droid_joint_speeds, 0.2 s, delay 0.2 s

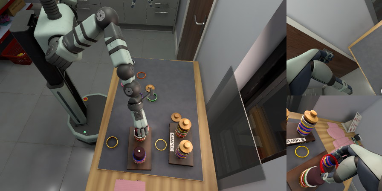R joints 127 -3 -61 107 -19 -10 61, 407 -562 180, 4 -1 -100, 9 -100 1, 53, tips 13 8 104, 18 73 105, 3 74 105, -10 68 102. L joints 153 2 64 78 72 -31 -16, 499 9 432, 0 0 -100, -100 0 0, 81, tips 13 10 103, 18 -89 104, 3 -89 105, -11 -90 102. Torso joints 763. Base. Camera 351 -865 893, 10 55 -83, 99 -17 1

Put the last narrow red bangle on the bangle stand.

[0.00, -0.03, 0.01, 0.05, 0.01, 0.03, 0.01, 0.53, 0.000, 0.000, 0.000, 0.000, 0.000, 0.000, 0.000, 0.000, 0.000, 0.000, 0.000, 0.000, 0.01, 0.02, 0.01, 0.03, 0.00, 0.01, 0.01, 0.00, 0.000, 0.000, 0.000, 0.000, 0.000, 0.000, 0.000, 0.000, 0.000, 0.000, 0.000, 0.000, 0.000, 0.000, 0.000, 0.00]
